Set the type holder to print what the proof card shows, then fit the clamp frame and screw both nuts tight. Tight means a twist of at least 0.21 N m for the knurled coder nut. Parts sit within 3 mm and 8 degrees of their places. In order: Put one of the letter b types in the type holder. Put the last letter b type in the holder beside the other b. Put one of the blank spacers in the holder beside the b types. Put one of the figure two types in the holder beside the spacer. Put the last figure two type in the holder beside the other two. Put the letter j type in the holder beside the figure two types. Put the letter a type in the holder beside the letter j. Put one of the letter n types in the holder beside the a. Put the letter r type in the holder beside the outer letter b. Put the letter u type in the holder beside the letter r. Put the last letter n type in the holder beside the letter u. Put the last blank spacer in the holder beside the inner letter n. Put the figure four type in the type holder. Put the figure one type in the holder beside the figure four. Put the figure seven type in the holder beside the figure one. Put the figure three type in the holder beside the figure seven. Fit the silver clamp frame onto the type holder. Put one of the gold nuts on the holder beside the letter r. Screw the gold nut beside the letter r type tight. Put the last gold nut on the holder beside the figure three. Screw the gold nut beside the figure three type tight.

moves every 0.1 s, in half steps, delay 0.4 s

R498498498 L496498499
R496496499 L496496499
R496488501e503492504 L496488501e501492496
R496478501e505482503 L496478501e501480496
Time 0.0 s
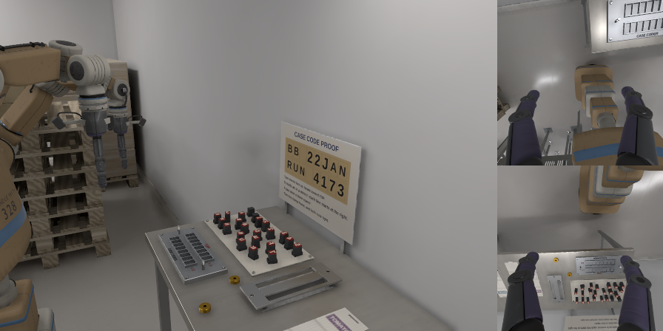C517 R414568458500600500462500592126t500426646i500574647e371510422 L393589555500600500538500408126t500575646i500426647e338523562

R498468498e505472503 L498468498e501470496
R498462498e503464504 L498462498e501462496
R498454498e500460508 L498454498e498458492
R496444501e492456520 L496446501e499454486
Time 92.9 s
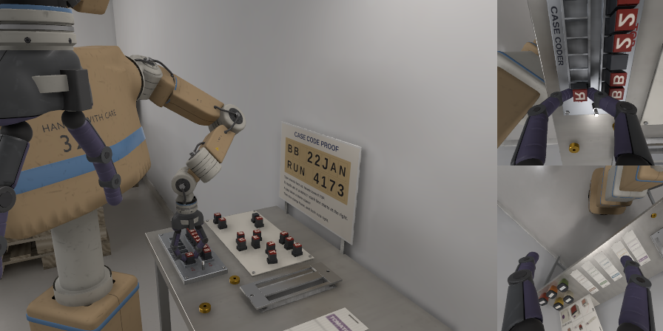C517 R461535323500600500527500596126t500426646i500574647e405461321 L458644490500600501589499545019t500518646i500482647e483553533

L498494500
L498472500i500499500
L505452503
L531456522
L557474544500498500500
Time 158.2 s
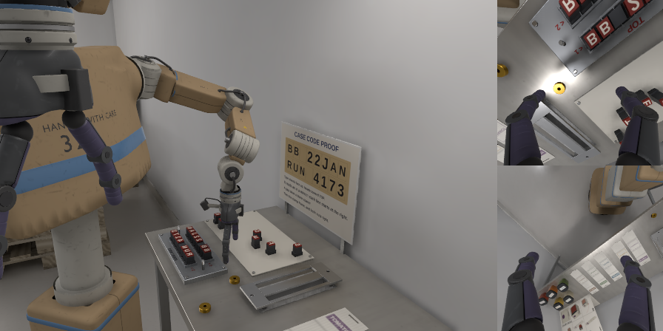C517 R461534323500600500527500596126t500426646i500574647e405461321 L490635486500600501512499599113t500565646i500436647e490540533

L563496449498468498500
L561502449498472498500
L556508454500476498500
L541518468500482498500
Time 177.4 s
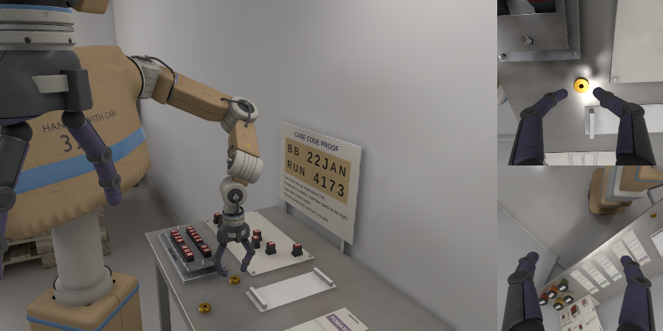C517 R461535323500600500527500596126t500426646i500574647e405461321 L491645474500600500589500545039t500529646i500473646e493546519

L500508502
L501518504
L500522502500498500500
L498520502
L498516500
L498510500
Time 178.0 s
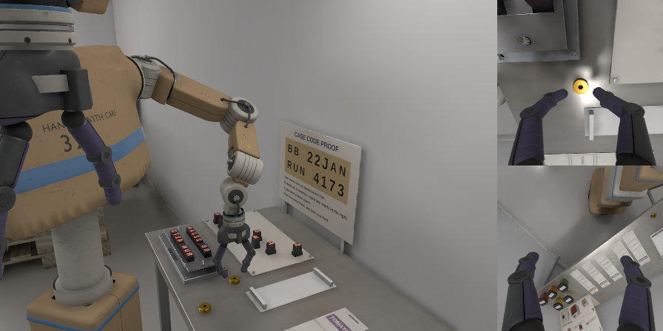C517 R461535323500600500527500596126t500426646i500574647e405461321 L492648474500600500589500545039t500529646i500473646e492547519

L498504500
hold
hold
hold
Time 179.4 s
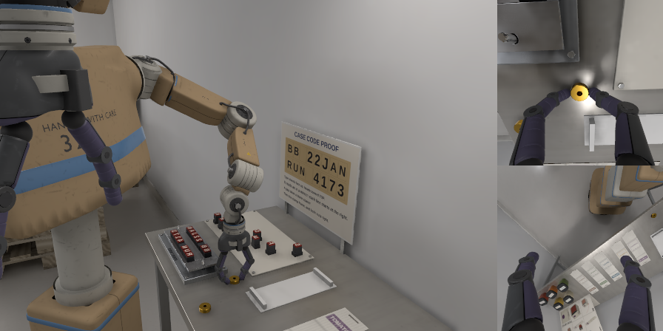C517 R461535323500600500527500596126t500426646i500574647e405461321 L492652474500600500589500546027t500521647i500478647e491549518

L498488502t500484494i500524491
L498474502
L494454503t500490496i500517494
L489436504t500494498i500511497
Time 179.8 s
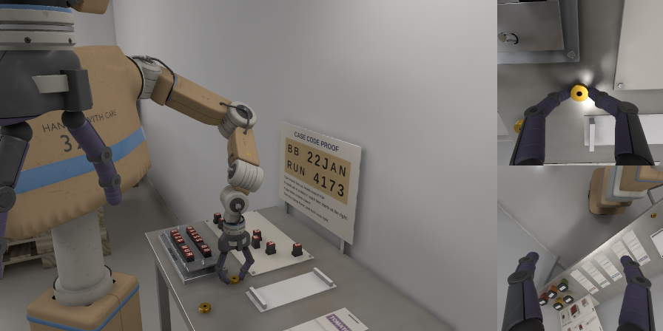C517 R461535323500600500527500596126t500426646i500574647e405461321 L492652474500600500589500546023t500519645i500479646e491549518

L470436514t500493498i500512497
L442452526t500490497i500514495
L427470533t500488496i500517494e495492525
L423486535t500487495i500519493e492502520
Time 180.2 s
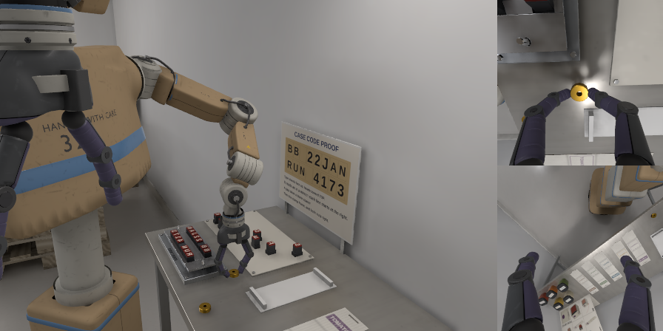C517 R461535323500600500527500596126t500426646i500574647e405461321 L491643475500600500589500546024t500520646i500479646e493545521

L434496529t500485495i500521492e491510516
L447498523t500484494i500524490e492512512
L463500518e493508507
L478508511e495508505
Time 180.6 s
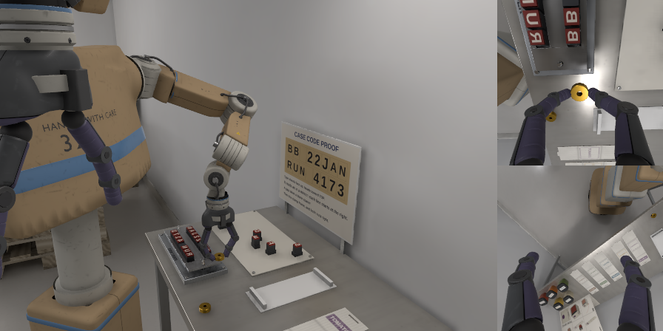C517 R461534323500600500527500596126t500426646i500574647e405461321 L477636481501600500589500546024t500520646i500479646e492543526

L491508504
hold
hold
hold
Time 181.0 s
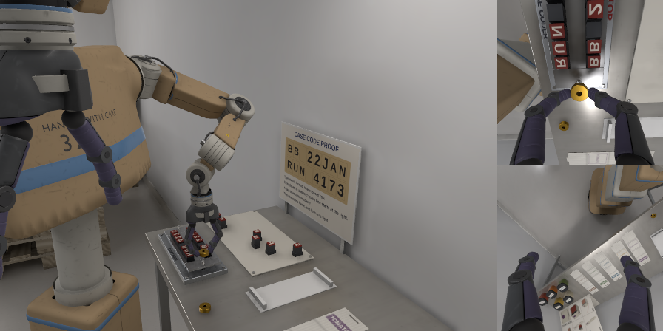C517 R461535323500600500527500596126t500426646i500574647e405461321 L469637484500600500589500546023t500519646i500479646e490545528

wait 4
L498500502
L500504502
L500508502
L498508500
L498508500
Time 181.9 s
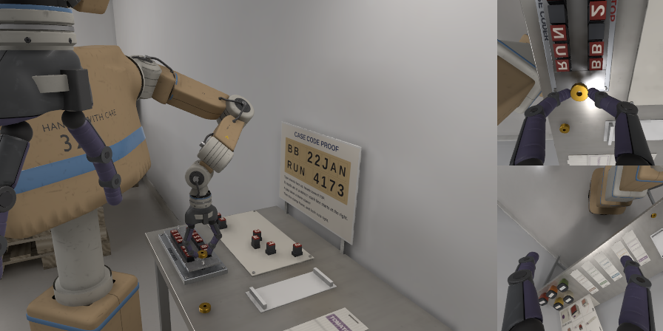C517 R461535323500600500527500596126t500426646i500574647e405461321 L468638484500600500589500546023t500519646i500479646e490546528

L498506500t500487495i500521492
L498506500t500492497i500513495
L498508502t500494498i500511496
L498506502
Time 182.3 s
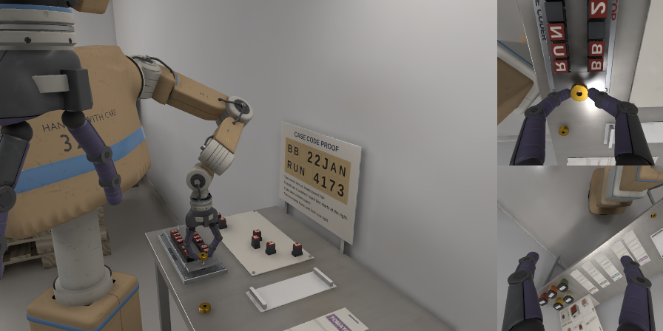C517 R461535323500600500527500596126t500426646i500574647e405461321 L469640484500600500589500546023t500519646i500479646e489547529

L498504500i500511497
L498506500
L498506502t500492498i500513496
L498496502
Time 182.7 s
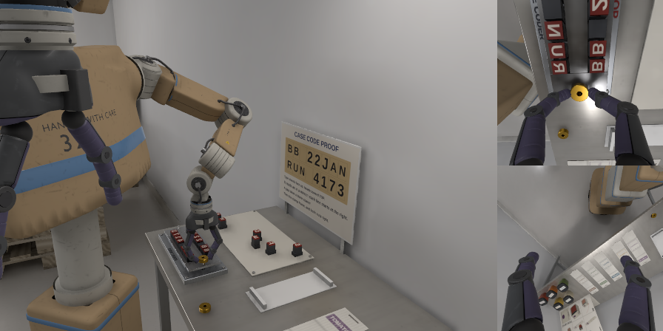C517 R461535323500600500527500596126t500426646i500574647e405461321 L469642484500600500589500546024t500520646i500479646e488548529

Li500514496
Lt500491497
hold
hold
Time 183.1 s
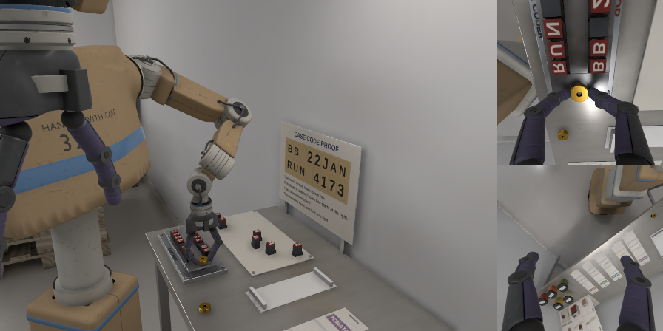C517 R461535323500600500527500596126t500426646i500574647e405461321 L469642484500600500589500546024t500520646i500479646e488548529

hold
L496500503500524500500t500494498i500511497
L496500501500550500500t500495498i500510497
L496500501500576500500t500494498
L496500503500596500500t500493498i500511497
L498500502500604500500t500492497i500511496
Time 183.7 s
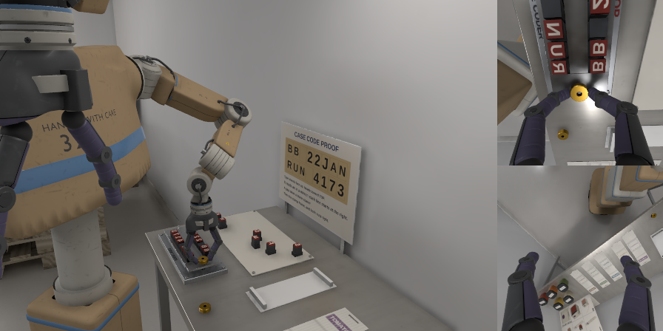C517 R461535323500600500527500596126t500426646i500574647e405461321 L469642484500600500589500546024t500520646i500479646e488548529

L498500500500608500500t500491497i500513496e510488490
L498500502500606500500t500490497i500514496
L498498502500606498500t500489496i500515495
L498498502500606498500e510488490
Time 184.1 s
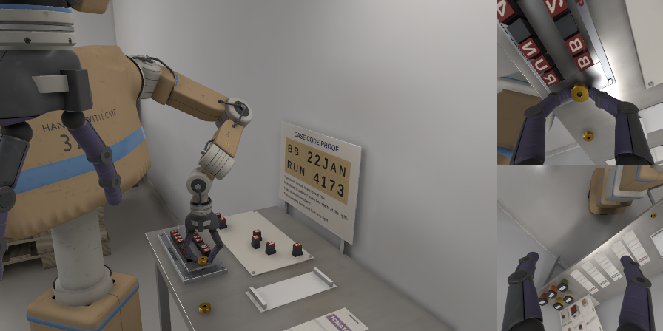C517 R461535323500600500527500596126t500426646i500574647e405461321 L468643484500600500599500484024t500520646i500479646e489547528

L498500502500608500500i500514495
L498500502500606500500
L498498502500606500500
L498498502500608500500
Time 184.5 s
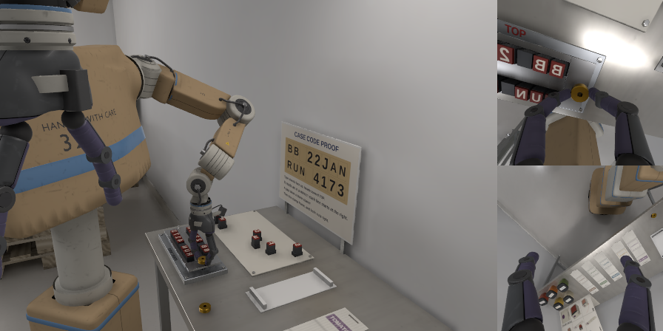C517 R461535323500600500527500596126t500426646i500574647e405461321 L468643484500600500557500418024t500520646i500480646e491545525

L498500502500608500500e502498500
L498500502500606500500
L498498502500606500500
L500498502500606500500
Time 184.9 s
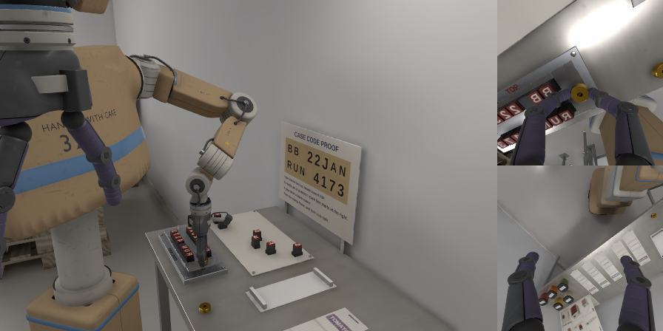C517 R461535323500600500527500596126t500426646i500574647e405461321 L468643484500600500491500400024t500520646i500480646e492543524

L500500502500600500500
L498500502500562500500
hold
hold
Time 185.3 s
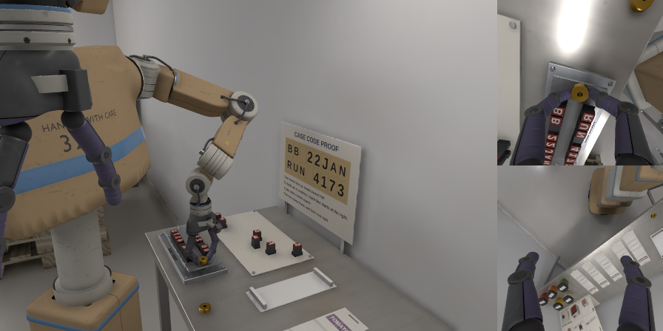C517 R461535323500600500527500596126t500426646i500574647e405461321 L468643484500600500416500445024t500520646i500480646e494542522

hold
L500494500t500495499i500507498
L500490500500492500500t500499500i500501500
L498492500500452500500t500502500i500498500
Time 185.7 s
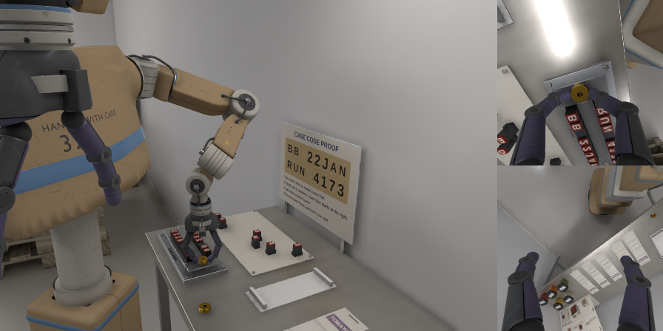C517 R461535323500600500527500596126t500426646i500574647e405461321 L468643484500600500402500480023t500520646i500480646e494541522

L498494502500408498500i500498500
L498496502500388498500t500501499
L498498500500384500500e496506509
L498498500500384500500
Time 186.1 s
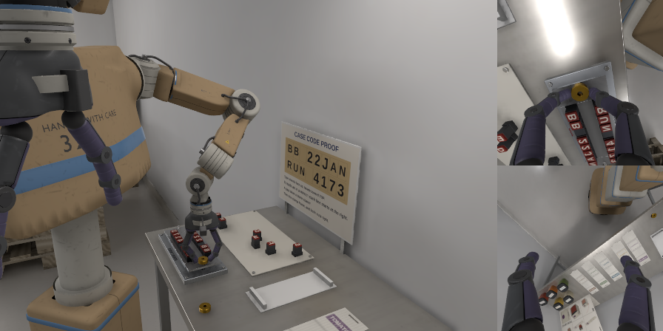C517 R461535323500600500527500596126t500426646i500574647e405461321 L468642484500600500404500474026t500522647i500479646e494541522

L498498500500384500500
L498498502500386500500t500501500
L498498502500386500500
L498498500500384500500i500499500e495508507
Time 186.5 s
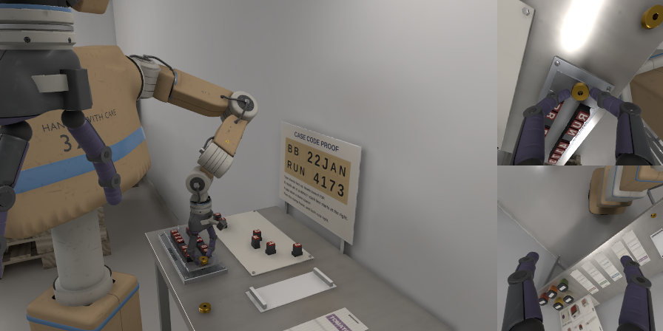C517 R461534323500600500527500596126t500426646i500574647e405461321 L468642484500600500465500406029t500523646i500477646e492543524

L498498500500386500500t500501500
L498498500500386500500
L498498500500386500500
L498498500500386500500
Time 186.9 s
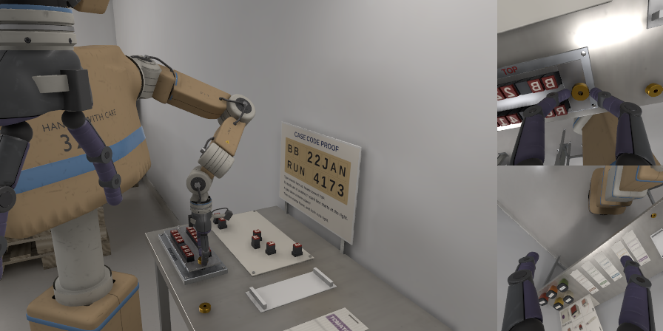C517 R461535323500600500527500596126t500426646i500574647e405461321 L468642484500600500549500413030t500524646i500477646e490545527

L498498500500382500500e494506503
L498498502500384500500
L498498500500386500500
L498498500500384500500
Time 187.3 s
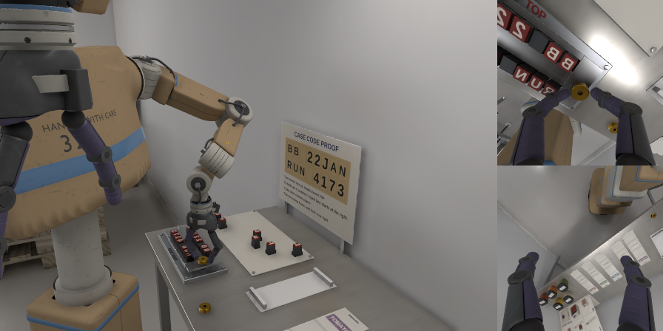C517 R461535323500600500527500596126t500426646i500574647e405461321 L468642484500600500598500480032t500525646i500476646e488548529

L498498500500386500500
L498498500500386500500e496506501
L498498500500384500500
L498498500500384500500
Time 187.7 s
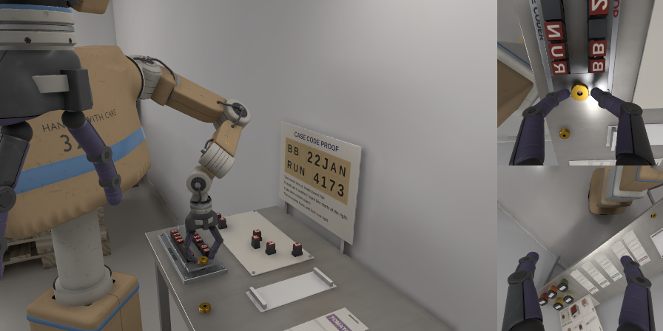C517 R461535323500600500527500596126t500426646i500574647e405461321 L469642484500600500578500563032t500525646i500476646e487550530

L498498502500384500500
L498498502500384500500
L498498500500386500500e496504503
L498498500500386500500
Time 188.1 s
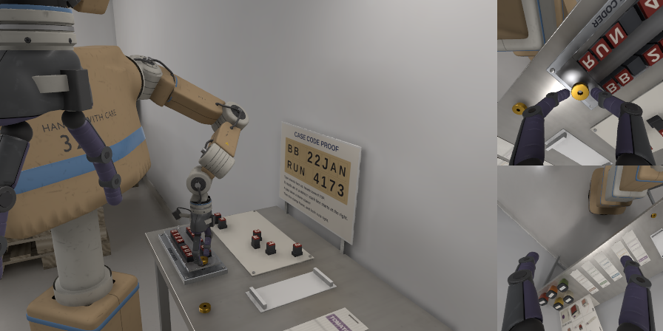C517 R461535323500600500527500596126t500426646i500574647e405461321 L468642484500600500514500599032t500525646i500476646e486551531

L498498500500388500500
L498502500500408500500
L496506501500436500500
L498504500500466498500
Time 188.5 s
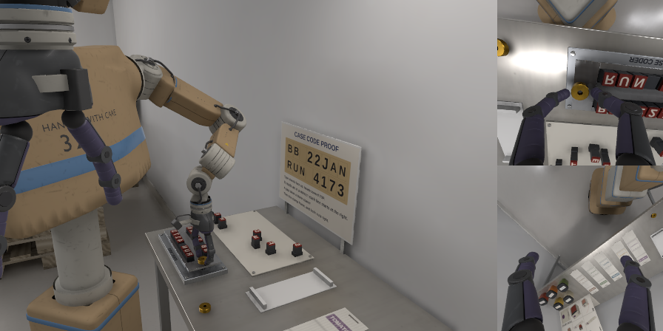C517 R461534323500600500527500596126t500426646i500574647e405461321 L469642484500600500426500567032t500525646i500476646e483553532

hold
hold
Lt500496500i500504500
hold
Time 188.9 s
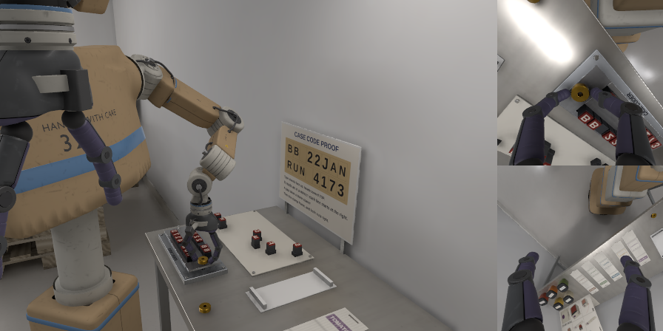C517 R461535323500600500527500596126t500426646i500574647e405461321 L468643484500600500403500523032t500525646i500476646e482555532

Lt500496500i500504500
Lt500499500i500501500
Lt500496499i500506498
Lt500493497i500512496
L498498502500506500500t500491497i500514495
L498498500498546500500t500491497
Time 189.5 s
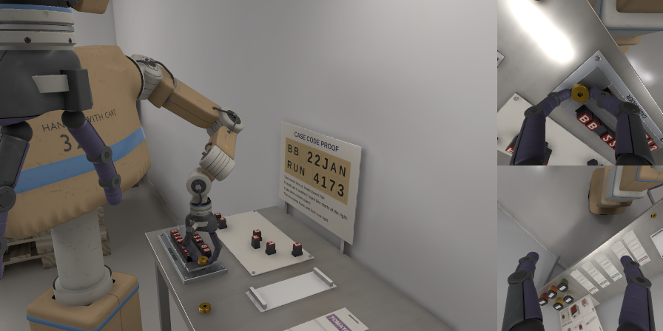C517 R461535323500600500527500596126t500426646i500574647e405461321 L468643484500600500402500522026t500522646i500479646e482555532

L498496500498588500500t500491497e510486498
L498496500500608500500i500513496
L498496500500610500500t500491497
L498496500500610500500
L498496500500610500500
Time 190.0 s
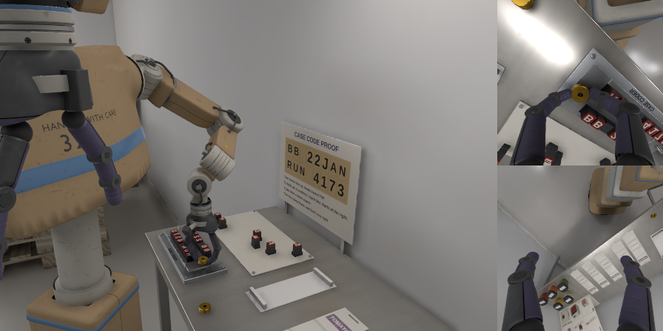C517 R461535323500600500527500596126t500426646i500574647e405461321 L468643484500600499415500553024t500521645i500480646e482554533

L498498500500612498500e513488491
L498498502500612498500
L498496502500614500500
L498496500500612500500
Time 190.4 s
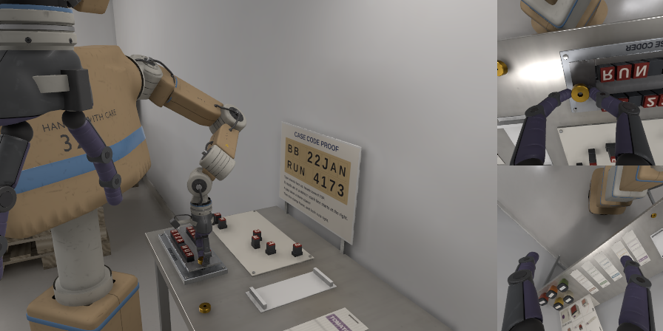C517 R461535323500600500527500596126t500426646i500574647e405461321 L468643484500600500472500596024t500521645i500480646e484553532

L498498500500612500500
L498496500500612498500e512486489
L498496500500610498500
L498496500500612500500
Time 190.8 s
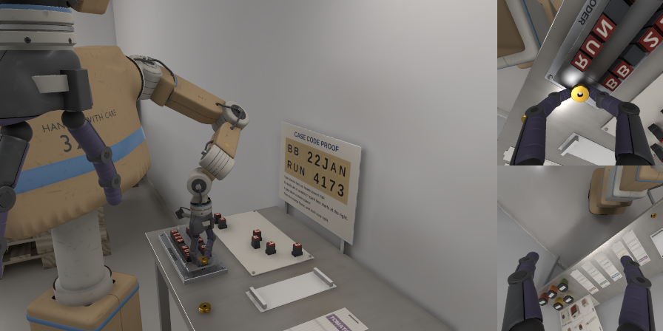C517 R461535323500600500527500596126t500426646i500574647e405461321 L468643484500600499553501585024t500521645i500480646e486551531

L498496500500612500500
L498496502500612498500
L498496500500612498500e512486487
L498496500500612498500
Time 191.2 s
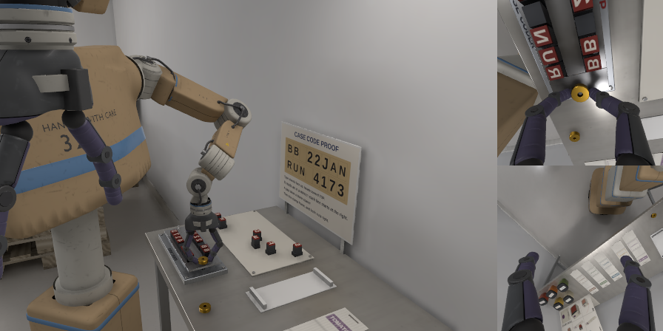C517 R461535323500600500527500596126t500426646i500574647e405461321 L468643484500600499600501508024t500521645i500480646e488548529

L498496500500614500500
L498498500500612500500
L500496502500610498500
L498496500500610498500e512484487
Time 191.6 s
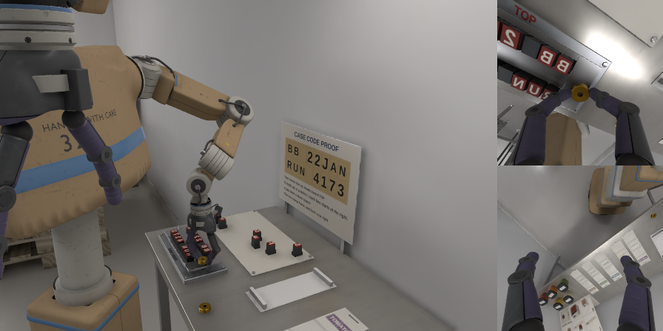C517 R461535323500600500527500596126t500426646i500574647e405461321 L468643484500600500573500431024t500521645i500480646e490546527

L498496500500610500500
L498496500500612500500
L498496500500610500500e501500504
L498496500500612500500
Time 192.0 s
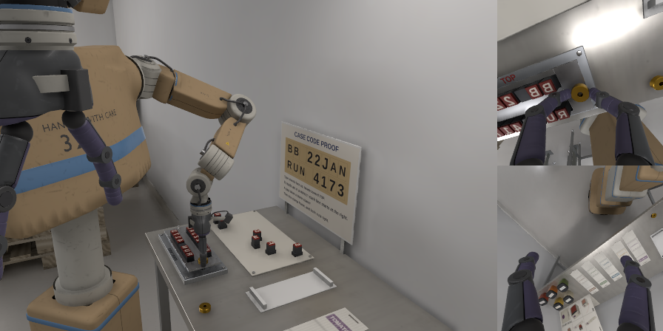C517 R461534323500600500527500596126t500426646i500574647e405461321 L468643484500600500497500400024t500521645i500480646e492544525

L498496500498614500500
L498496500498604500500
L498496500500566500500
hold
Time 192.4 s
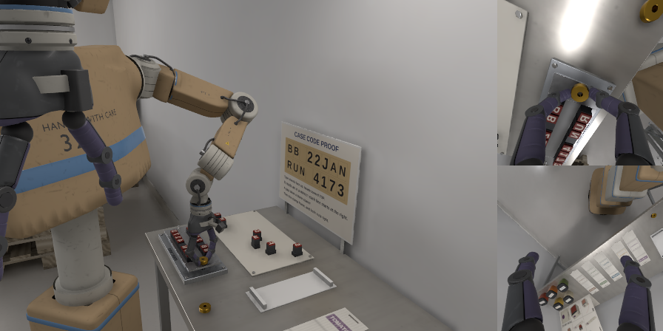C517 R461535323500600500527500596126t500426646i500574647e405461321 L468643484500600500431500428024t500521645i500480646e493543524

hold
hold
hold
hold
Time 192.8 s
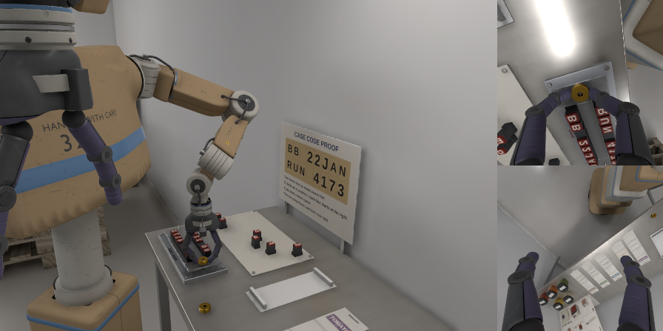C517 R461535323500600500527500596126t500426646i500574647e405461321 L468643484500600500402500480024t500521645i500480646e493542523

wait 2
L498490500t500496499i500507498
L498486500500492500500t500499500i500501500
L498488500500452500500t500502500i500498500
L498494500500410500500t500502500i500498500
L498498500500388500500e495506507
L498498502500384500500
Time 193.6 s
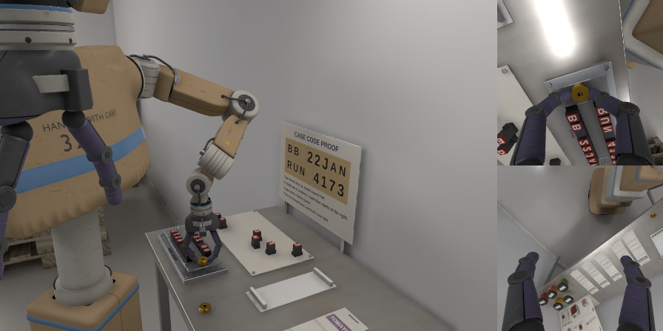C517 R461535323500600500527500596126t500426646i500574647e405461321 L468643484500600500402500480024t500521646i500480646e494541523

L498498502500382500500i500499500
L498498502500384500500
L498498500500384500500t500501500i500499500
L498498500500386500500
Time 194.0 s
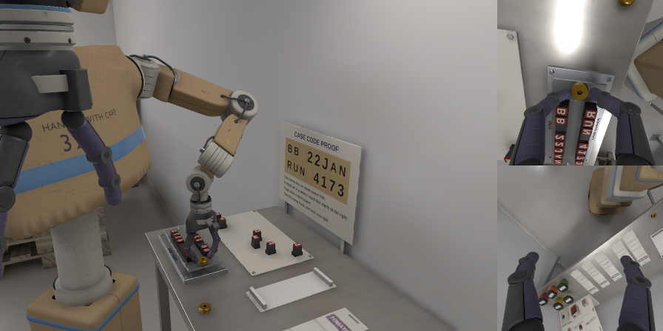C517 R461535323500600500527500596126t500426646i500574647e405461321 L468641484500600499436499423029t500523646i500477647e492542525

L498498500500382500500t500501500e496506503
L498498500500384500500
L498498500500386500500
L498498500500384502500
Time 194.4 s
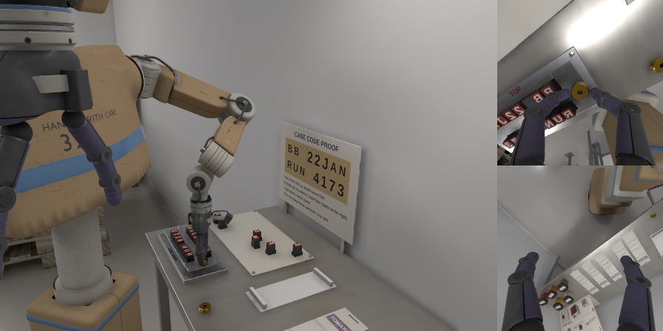C517 R461535323500600500527500596126t500426646i500574647e405461321 L468641484500600499517499401030t500524646i500477647e490545528

L498498500500384502500
L498498500500384500500
L498498502502382500500
L498498502500386500500e498502500
